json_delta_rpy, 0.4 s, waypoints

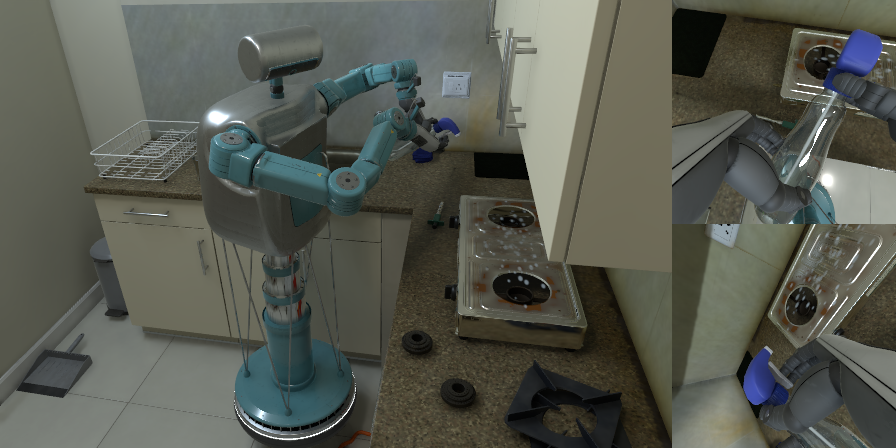R 428 280 1205, 6 100 0, 58 -3 -81, 41, tips 17 20 124, 20 76 125, 4 75 124. L 327 295 1149, -8 -71 -70, -49 -59 64, 52, tips 17 -12 125, 20 -79 125, 4 -79 125. Base. Camera 851 -1206 1762, -41 77 -50, 89 45 -4

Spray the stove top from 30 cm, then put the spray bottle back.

{"right": {"position": {"x": 2.2, "y": -2.3, "z": 0.8}, "rotation": {"roll": -0.2, "pitch": -0.2, "yaw": -0.2}, "grip": 0.25, "thumb": {"thumb_x": -1.0, "thumb_y": 30.1, "thumb_z": -8.9}, "index": {"index_x": 0.0, "index_y": -25.0, "index_z": -6.0}, "middle": {"middle_x": 0.1, "middle_y": -10.1, "middle_z": -2.5}}, "left": {"position": {"x": 0.1, "y": -1.4, "z": 0.8}, "rotation": {"roll": -0.2, "pitch": 0.0, "yaw": -0.2}, "grip": 0.39, "thumb": {"thumb_x": 0.5, "thumb_y": -27.1, "thumb_z": -5.1}, "index": {"index_x": -0.3, "index_y": 18.4, "index_z": -3.5}, "middle": {"middle_x": 0.0, "middle_y": 9.0, "middle_z": -1.0}}, "base": {"forward": 0.0, "left": -0.2, "turn_left": 0.0}}
